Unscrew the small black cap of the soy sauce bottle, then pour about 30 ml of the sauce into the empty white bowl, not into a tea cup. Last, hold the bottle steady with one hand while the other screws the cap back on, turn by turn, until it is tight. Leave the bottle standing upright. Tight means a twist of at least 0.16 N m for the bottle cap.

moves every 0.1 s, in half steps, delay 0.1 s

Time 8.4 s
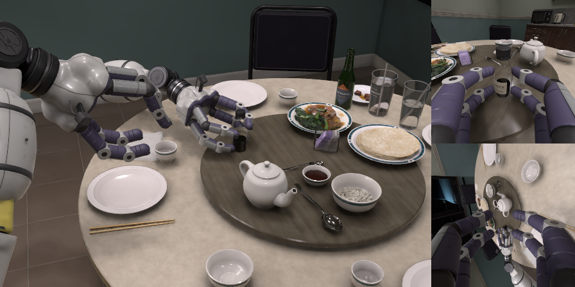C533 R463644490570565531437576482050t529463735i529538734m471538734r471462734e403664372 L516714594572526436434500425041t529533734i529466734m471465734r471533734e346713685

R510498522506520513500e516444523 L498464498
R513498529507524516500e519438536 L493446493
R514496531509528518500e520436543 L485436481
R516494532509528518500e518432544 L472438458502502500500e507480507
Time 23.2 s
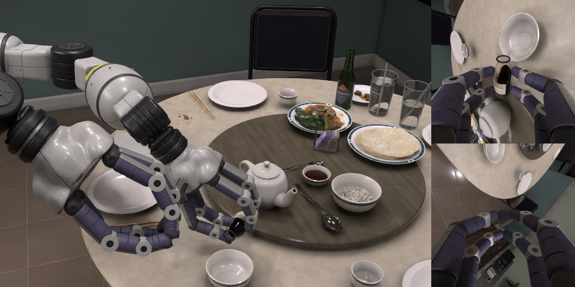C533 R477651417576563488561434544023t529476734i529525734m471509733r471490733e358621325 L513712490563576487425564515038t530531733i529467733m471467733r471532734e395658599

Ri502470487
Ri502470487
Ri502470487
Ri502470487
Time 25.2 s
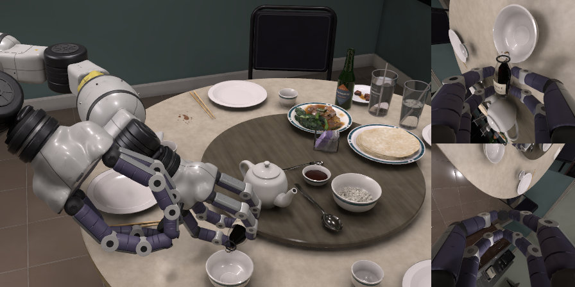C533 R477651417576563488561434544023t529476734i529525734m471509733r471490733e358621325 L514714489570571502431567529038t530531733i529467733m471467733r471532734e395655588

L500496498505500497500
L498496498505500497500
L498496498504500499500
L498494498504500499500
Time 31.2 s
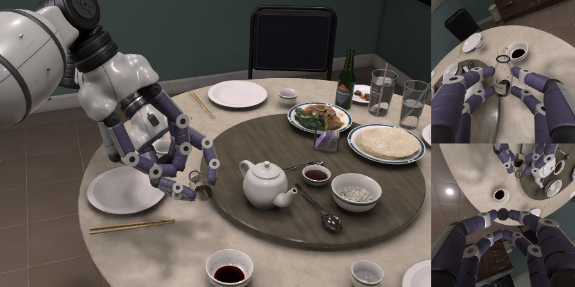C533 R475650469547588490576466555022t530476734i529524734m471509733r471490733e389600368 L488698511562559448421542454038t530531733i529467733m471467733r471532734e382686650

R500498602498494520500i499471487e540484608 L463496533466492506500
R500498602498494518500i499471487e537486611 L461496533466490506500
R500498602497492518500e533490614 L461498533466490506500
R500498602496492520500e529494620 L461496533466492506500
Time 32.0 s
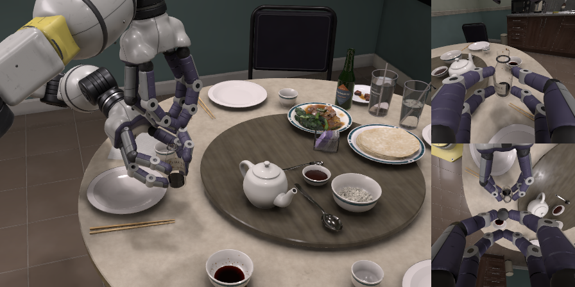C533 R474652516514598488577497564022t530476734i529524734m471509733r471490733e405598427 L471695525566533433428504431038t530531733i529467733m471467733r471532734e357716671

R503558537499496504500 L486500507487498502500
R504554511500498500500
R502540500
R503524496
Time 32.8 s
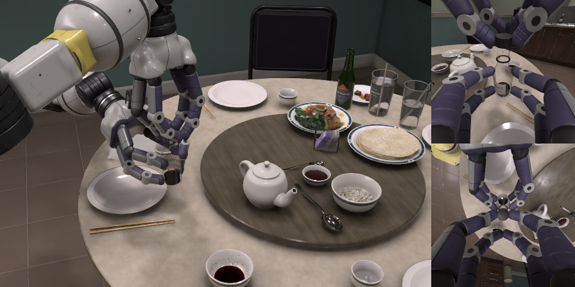C533 R474665521511598487576500565022t530476734i529524734m471509733r471490733e407604431 L469695526567530432429500430038t530531733i529467733m471467733r471532734e353719672

hold
hold
R500500500
R500502500
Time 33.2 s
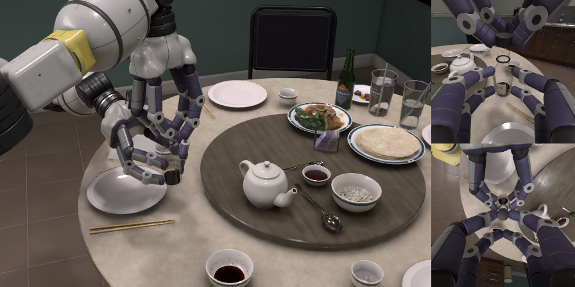C533 R474665521511599487576500565022t530476734i529524734m471509733r471490733e407604430 L469695526567530432429500430038t530531733i529467733m471467733r471532734e353719672

R502506500
R502510500
R500516500
R500518500
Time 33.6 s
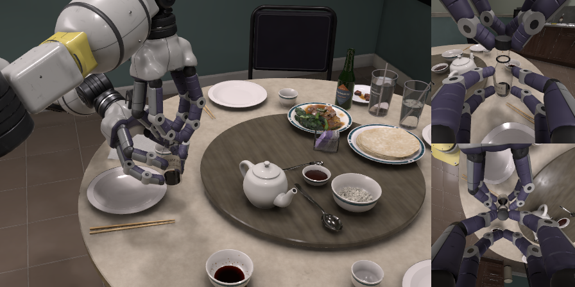C533 R474666521511599487576500565022t530476734i529524734m471509733r471490733e408604430 L469695526567530432429500430038t530531733i529467733m471467733r471532734e353719672

R500518498
R502516498
R502512498
R500508500
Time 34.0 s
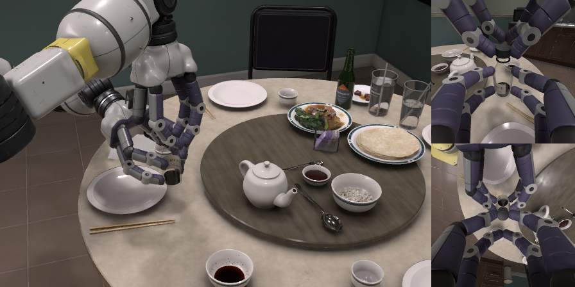C533 R474670520511599487576500565022t530476734i529524734m471509733r471490733e408606429 L470695526567530432429500430038t530531733i529467733m471467733r471532734e353719672

hold
R500502500500506500500
R498502498500514500500
R496502497502524498500
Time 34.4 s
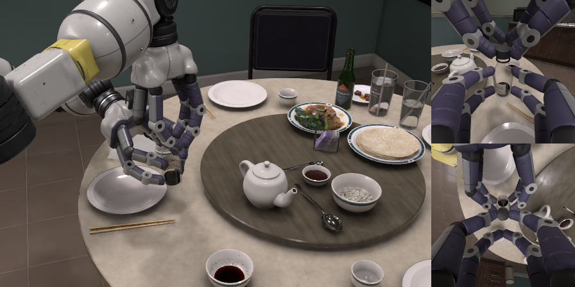C533 R474671520511599487578500563022t530476734i529524734m471509733r471490733e408607430 L470695526567530432429500430038t530531733i529467733m471467734r471532734e353719672

R493502495503534496500
R491502494503544496500
R489502496502552498500
R487502495502560498500
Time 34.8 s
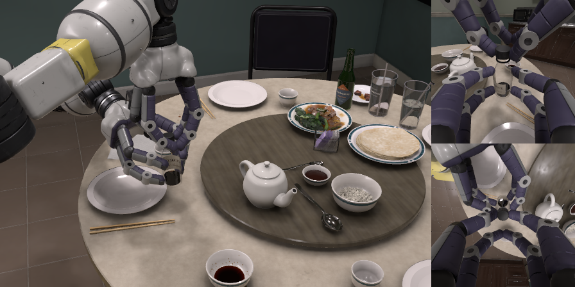C533 R472671519508599486593497538022t530476734i529524734m471509733r471490733e408606429 L470695526567530432428500430038t530531733i529467733m471467734r471532734e353719672

R486502497503564496500
R484504501503566496500e495488503
R484504501502568498500
R485502503502566498500
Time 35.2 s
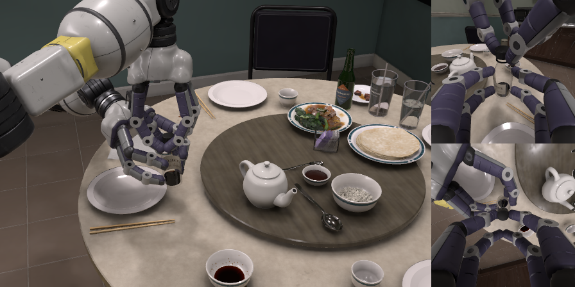C533 R468671519502599485598495482022t530476734i529524734m471509733r471490733e407604430 L469695526567530432428500430038t530531733i529467733m471467734r471532734e353719672

R485502505503568496500
R486502507503566496500
R486502509502566498500t499520492i501471488
R490504510502566498500
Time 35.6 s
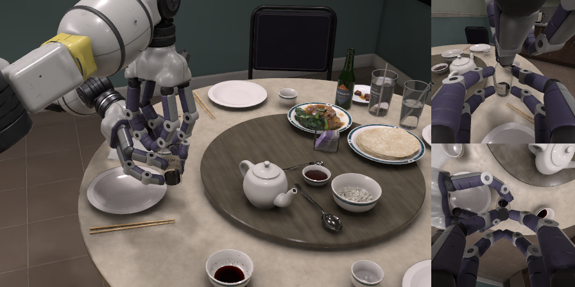C533 R465671521498599488576494435022t530476734i529524734m471509733r471490733e407603431 L469695526567530432428500430038t530531733i529467733m471467734r471532734e353719672

R491504513503566496500
R491504513503566496500e496488501
R493504515504564499500
R495502515504566499500
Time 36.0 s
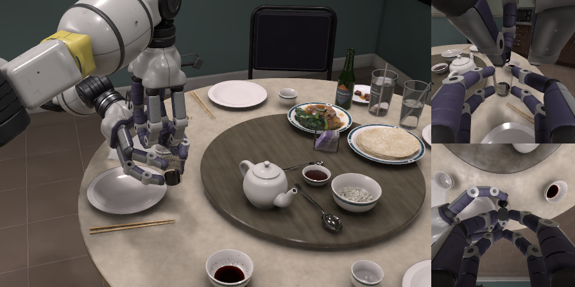C533 R463672523495599491540494408022t529476734i529524734m471509733r471490733e406602431 L469695526567530432428500430038t530531733i529467734m471467734r471532734e353719672

R497502514503568496500
R499502516503568496500
R501502516505566497500
R503504515504566499500e495488495
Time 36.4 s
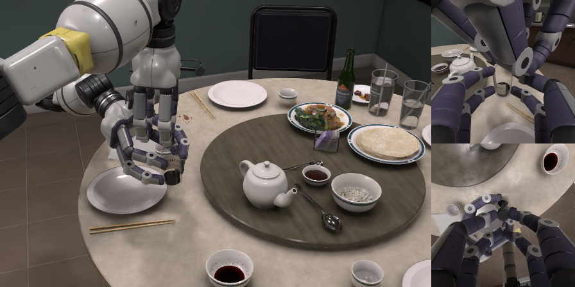C533 R463672528495600497482496402022t529476734i529524734m471509733r471490733e405600430 L470695526567530432428500430038t530531733i529467734m471467734r471532734e353719672

R505502515504566499500e493486496
R507500516505564497500e493486496
R510502512505566497500
R510502510505566497500
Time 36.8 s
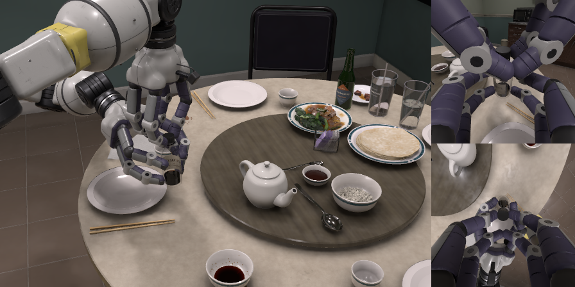C533 R465672531497600502435499424022t529476734i529524734m471509733r471490733e404596430 L470695526567530432428500430038t530531733i529467734m471467734r471532734e353719672

R512502511505566497500
R513502509505566497500
R515502507505566497500
R515502505505566497500
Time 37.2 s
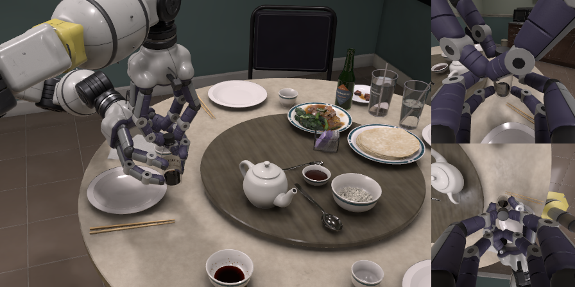C533 R467672533500600505408502461022t529476734i529524734m471509733r471490733e403594430 L470695526567530432428500430038t530531733i529467734m471467734r471532734e353719672

R516500503505566497500e487476502
R516500501505566497500
R516500499503566494500
R515502497503566494500
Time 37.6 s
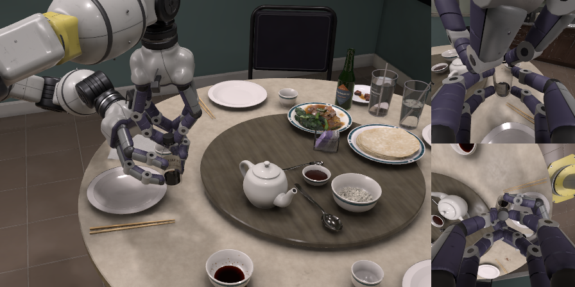C533 R471672533506600506401505512022t529476734i529524734m471509733r471490733e400589431 L469695526567530432428500430038t530531733i529467734m471467734r471532734e353719672

R515500495505564497500
R514500493505564497500
R512500492503558496500
R509502494503548496500
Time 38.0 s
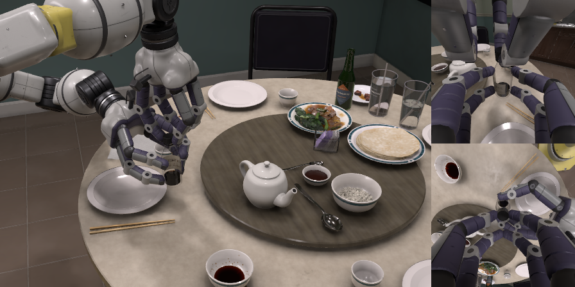C533 R474672531511599503422506563023t529476734i529524734m471509733r471490733e397583433 L470695526566530432428500430038t530531733i529467734m471467734r471532733e353719672

R507502493503542496500e488480508
R507502493502538498500
R505500493502536498500
R505502493501530496500 Lt500483495i500530489m500530489r500472490
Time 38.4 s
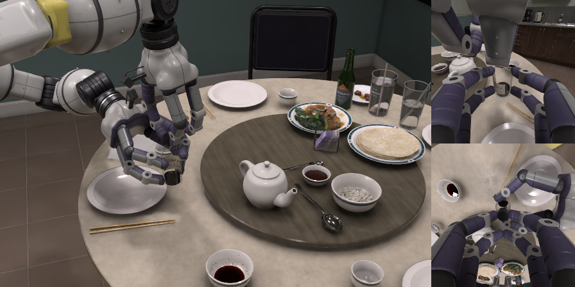C533 R476672530513599501442506582023t528476734i529524734m471509733r471490733e395581435 L469695526566530431428500430038t530530733i529467734m471467734r471532733e353719672

R504502493501528496500
R503500494502526498500
R503500494502524498500
R503502496500522498500
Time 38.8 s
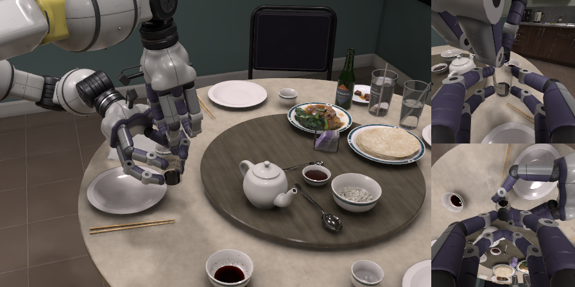C533 R477672528514599499463506593022t528476734i529524734m471509733r471490733e393578436 L470695526566530431428500431038t530530733i529467734m471467734r471532733e353719672

R500500498500518498500
R500500498500512500500
hold
hold
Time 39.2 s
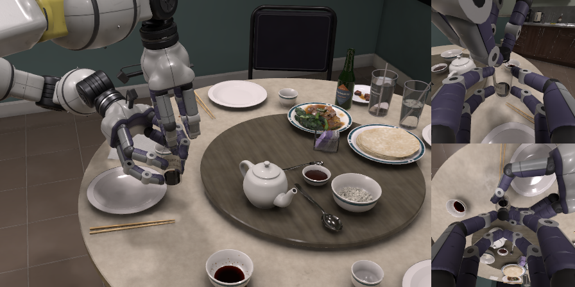C533 R477672528514599498471506596022t528476734i529524734m471509733r471490733e393577437 L469695526566530431428500431038t530530733i529467734m471467734r471532733e353719672

Ri499471488
Ri498471488
Rt501510496i499485495m500486494r500514494
Rt500501500i500499500m500499500r500501500
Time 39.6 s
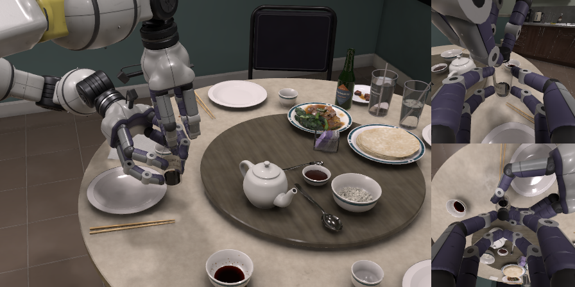C533 R477672528514599498471506595023t528476734i529524734m471509734r471489734e393577437 L469695526566530431428500431038t530530733i529467734m471467734r471532733e353719672

Rt500498500i500502500m500502500r500498500
Rt500496500i500504500m500504500r500496500
Rt501490500i500510500m500515500r500485500
Rt501483500i500518500m500525500r500476500 L500500500500498500500
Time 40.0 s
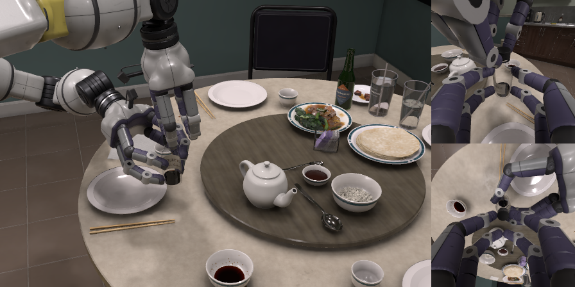C533 R477672528514599498471506596034t528470735i529530734m471515734r471483734e393577437 L469695526567530432428500430038t530530733i529467734m471467734r471532733e353719672

Rt501491500i500511501
Rt501498499i500502500m500513500
Rt501503500
Rr500498501
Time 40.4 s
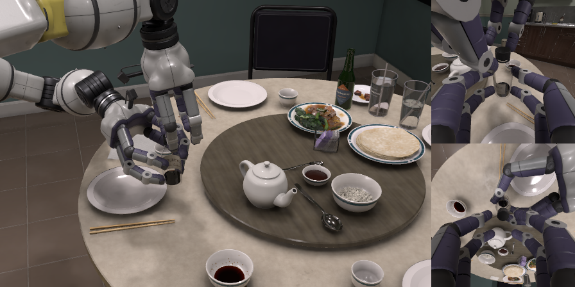C533 R477672528514599498471506596052t529462734i529539735m471537734r471463734e392577437 L470695526567530432429500430038t530530733i529467734m471467734r471532733e353719672

R500492500
R498478502
R496454497501500496500
R494428487502498492500
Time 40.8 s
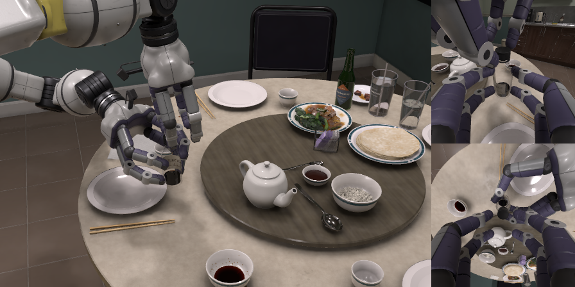C533 R477667528515599498472506596050t530463735i529538734m471537734r471462735e391575437 L470695526567530432429500430038t530530733i529467734m471467734r471532733e353719671

R490422467503494484500 L501498504
R488442447505492474500e446434414 L507498514
R489460433506490469500 L521502531
R488470428507490467500 L535502550502498502500
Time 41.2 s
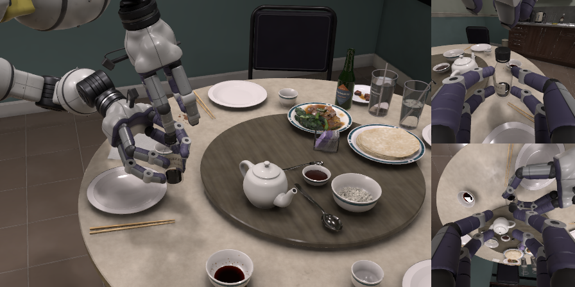C533 R476654520530595501468509594050t530463735i529538734m471537734r471462735e384566426 L471695528567530432429500430038t530530733i529467734m471467734r471532733e353719672

R487478430506490469500 L547500564
R487482430506490469500e452484382 L556502578502498502500
R488480428506490469500e461504376 L559502585502496502500
R490480429506488471500e468522373 L559502585504496503500
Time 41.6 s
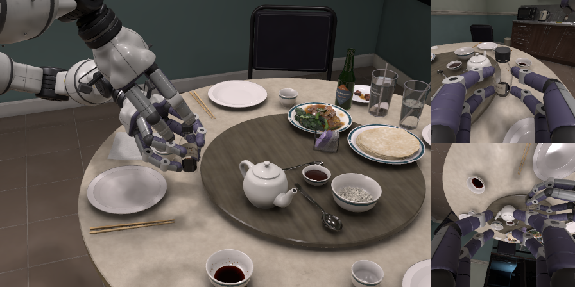C533 R474648503557582510463514592050t530463735i529538734m471537734r471462735e368557394 L483695546568532434430499429038t530530733i529467734m471467734r471532733e351711682

R489480431506488471500e479544367 L560502587504496501500
R491482431506490471500e489564369 L559500585502496500500
R493484431506492471500e493580370 L560502587502494502500
R495484434506492471500e488580384 L559502583504494503500
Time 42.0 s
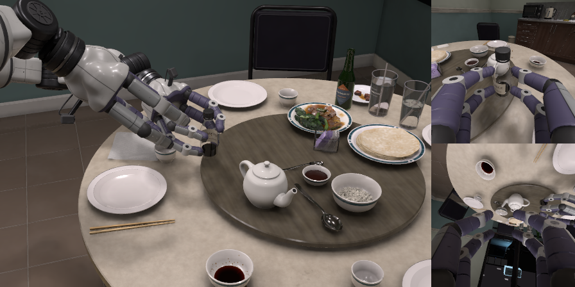C533 R472643488574565519459519589050t530463735i529538734m471537734r471462735e364570365 L496696565568534435431499427038t530530733i529467734m471467734r471532733e350704688

R494488446505492476500e488572404 L559502585
R495492464503494484500e492556435 L557502583502496500500r500473491
R500498480502498492500e499536465 L559512585502494502500
R504500493 L554526580504494503500
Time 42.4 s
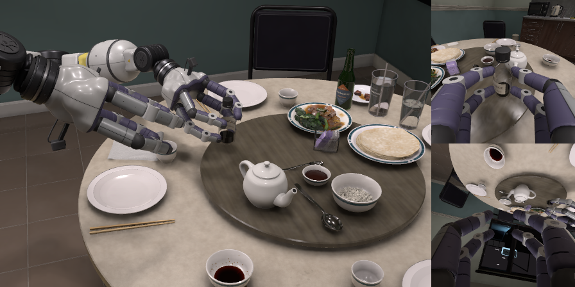C533 R471640479581553525458523588050t530463735i529538734m471537734r471462735e361583349 L509697583569536437432499426038t530531734i529467734m471467734r471532734e351700689

R502500498500502500500 L543540563
L528556542
L515558519
L507550507
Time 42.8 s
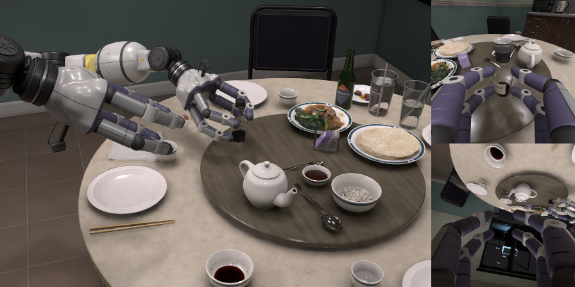C533 R472640479581553524459523588050t530463735i529538734m471537734r471462735e362583349 L516707593569537438433500426038t530531734i529467734m471467734r471532734e351701688

L502534502
L498524500502496500500
L498514500
L500508500
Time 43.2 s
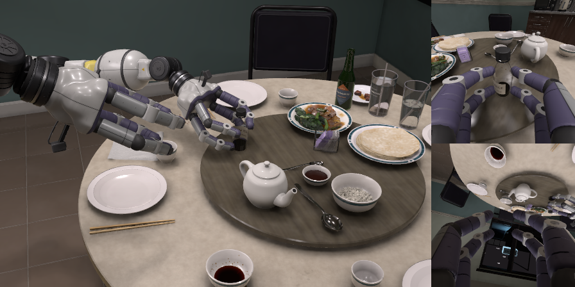C533 R472640479581553524459523588050t530463735i529538734m471537734r471462735e362583349 L517714594570537439434500425038t530531734i529467734m471467734r471532734e350705687

L500504500
hold
hold
L500502500500502500500t500491497i500516495m500515495r500486496
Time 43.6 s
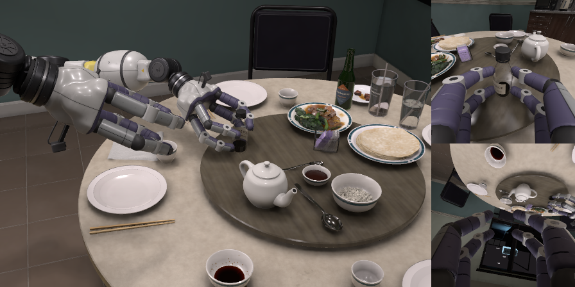C533 R472640479581553524459523588050t530463735i529538734m471537734r471462735e362583349 L516714594570537439434500424038t530531734i529467734m471467734r471532734e350705687

Lt499500500i500501500m500501500r500499500
Lt500502500i500498500m500498500r500502500
Lt500504500i500496500m500496500r500504500
Lt500511500i500490500m500490500r500510500
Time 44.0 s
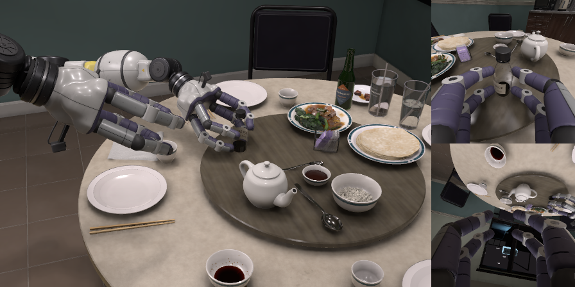C533 R472640479581553524459523588050t530463735i529538734m471537734r471462735e362583349 L516714594570537439434500425044t530534734i529464734m471464734r471535734e350705687

Lt500520500i500481500m500481500r500519500
Lt500515500i500485500m500485500r500515500
L500498500i500492500m500492500
hold
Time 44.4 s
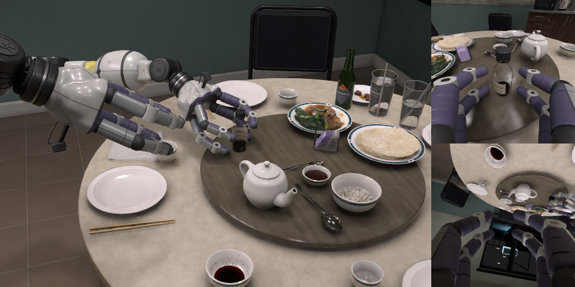C533 R472640479581553524459523588050t530463735i529538734m471537734r471462735e362583349 L516715594570537439434500425079t530552734i529448734m471448734r471552734e350705687

hold
L498500502
L495498503
L490494508
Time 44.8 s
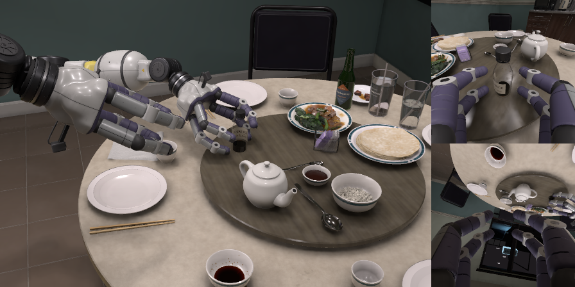C533 R472640479581553524459523588050t530463735i529538734m471537734r471462735e362583349 L516714594570537439434501425079t530552734i529447734m471447734r471553734e349705687

L483492515
L473486523
R500500500 L466480530
L458470539
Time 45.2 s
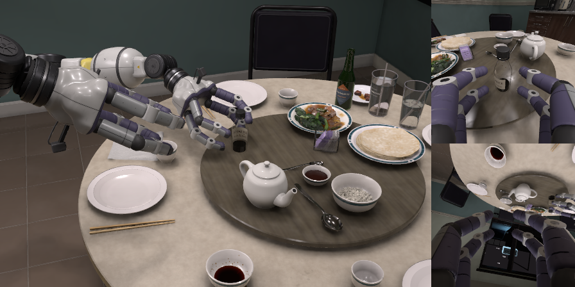C533 R472640479581553524459523588050t530463735i529538734m471537734r471462735e362583349 L512712598570537439434501425079t530552734i529447734m471447734r471553734e346704691

L450460545
L445448550
L443440550
L446440546
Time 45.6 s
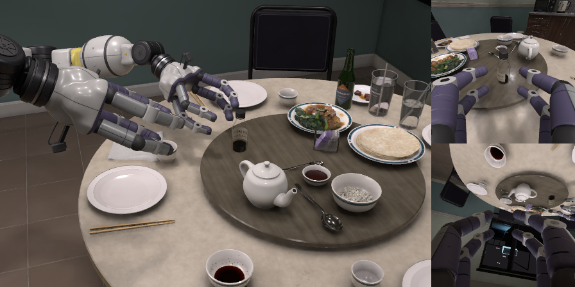C533 R472640479581553525458523588050t530463735i529538734m471537734r471462735e362583349 L500702608571537440435501424079t530552734i529447734m471447734r471553734e336700701

L453442540
L466454530
L480470519
L490484510
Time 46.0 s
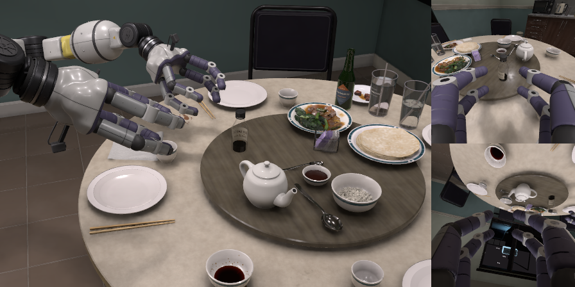C533 R472640479581553525459523588050t530463735i529538734m471537734r471462735e362583349 L491691617570538439434501424079t530552734i529447734m471447734r471553734e327694710

hold
L500498500
hold
hold
